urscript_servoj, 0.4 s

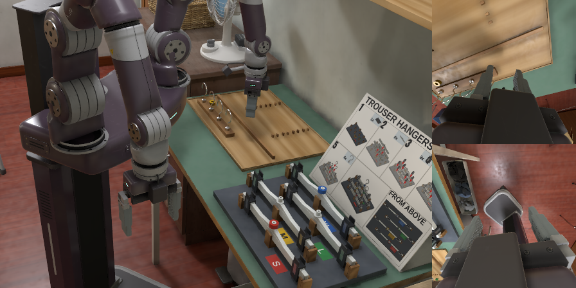R joints 20 6 23 127 0 25 11, 310 -278 211, 0 0 -100, -52 -85 0, 94. L joints 53 8 47 108 2 16 -36, 235 414 129, 1 0 -100, 32 -95 1, 42. Torso joints 763. Base. Camera 780 -980 931, -36 76 -53, 89 46 6
servoj([0.3467, 0.0979, 0.4006, 2.2137, 0.0071, 0.4342, 0.1965]) # right
rq_move(0) # right
servoj([0.9181, 0.1480, 0.8266, 1.8829, 0.0341, 0.2810, -0.6244]) # left
rq_move(140) # left
set_torso([0.763])
set_base([0.000, 0.000, 0.0000])

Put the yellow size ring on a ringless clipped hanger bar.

servoj([0.3456, 0.0970, 0.4008, 2.2145, 0.0039, 0.4331, 0.2004]) # right
servoj([1.2590, 0.2128, 0.7998, 1.8132, -0.0126, 0.3129, -0.7069]) # left
set_base([0.000, 0.000, 0.0001])
